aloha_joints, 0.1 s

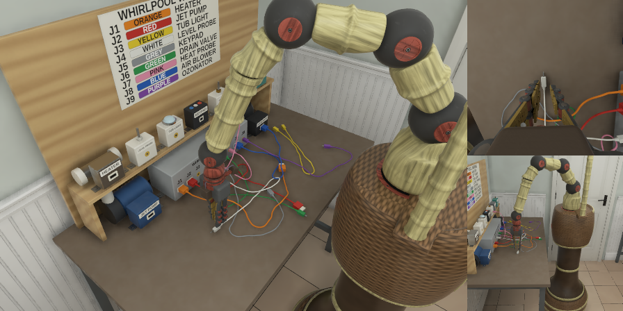R joints -30 37 35 87 0 20 -54, 505 277 897, 0 0 -100, 99 -11 0, 23. Torso joints 414. Base. Camera -1 813 1777, 48 -60 -64, -78 -62 -1
[-0.526, 0.651, 0.615, 1.519, 0.002, 0.356, -0.937, 0.17, 0.414, 0.000, 0.000, 0.000]

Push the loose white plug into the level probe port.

[-0.524, 0.661, 0.620, 1.514, 0.003, 0.346, -0.941, 0.17, 0.414, 0.000, 0.000, 0.000]
